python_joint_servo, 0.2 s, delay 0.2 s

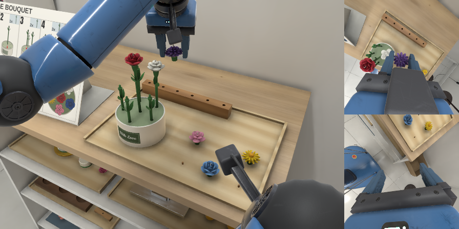R joints 8 -33 136 15 -79 104, 332 -196 985, 44 19 -88, 84 -42 34, 94. L joints -19 25 96 -15 -103 37, 612 95 1082, 36 15 -92, 40 -92 0, 40. Torso joints 804. Base. Camera 90 -211 1375, 67 40 -62, 51 -86 -1
right.servo_j([0.148, -0.567, 2.374, 0.260, -1.373, 1.823])
right.gripper.move(0.094)
left.servo_j([-0.329, 0.437, 1.679, -0.269, -1.804, 0.641])
left.gripper.move(0.040)
torso.move(0.804)
base.move(0.000, 0.000, 0.000)

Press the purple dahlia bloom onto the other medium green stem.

left.servo_j([-0.231, 0.427, 1.667, -0.322, -1.828, 0.785])
left.gripper.move(0.031)
